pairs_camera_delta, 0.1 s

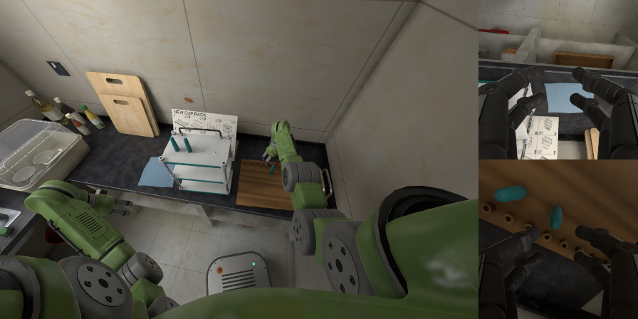R 194 8 947, 0 58 81, -91 33 -24, 40, tips 18 -28 147, 18 28 147, -18 27 146, -18 -28 146. L -485 198 655, 2 38 92, -99 -9 6, 32, tips 18 24 146, 18 -24 147, -18 -24 146, -18 24 146. Base. Camera 896, 0 -58 -81

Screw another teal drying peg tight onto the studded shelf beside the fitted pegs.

R: position x=+3 y=+4 z=+6 rotation rx=+0.1 ry=+0.0 rz=+0.0 grip=-6 thumb thumb_x=+0 thumb_y=+4 thumb_z=+0 index index_x=+0 index_y=-4 index_z=+0 middle middle_x=+0 middle_y=-3 middle_z=+0 ring ring_x=+0 ring_y=+4 ring_z=+0 | L: position x=+0 y=+0 z=+0 rotation rx=+0.0 ry=+0.0 rz=+0.0 thumb thumb_x=+0 thumb_y=+0 thumb_z=+0 index index_x=+0 index_y=+0 index_z=+0 middle middle_x=+0 middle_y=+0 middle_z=+0 ring ring_x=+0 ring_y=-1 ring_z=+0 | base forward=+0 left=+0 turn_left=+0.0
